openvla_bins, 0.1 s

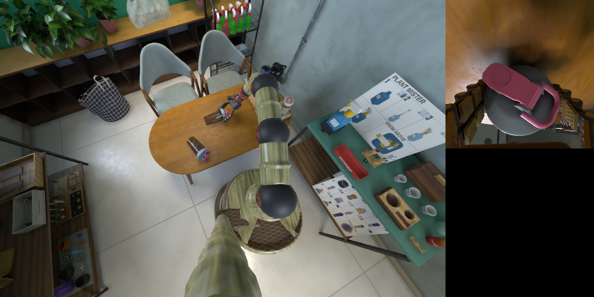R -1 -268 1188, -63 49 61, 35 87 -33, 95. Camera 1058, 0 -36 -93

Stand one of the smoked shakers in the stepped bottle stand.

128 127 127 128 128 128 165
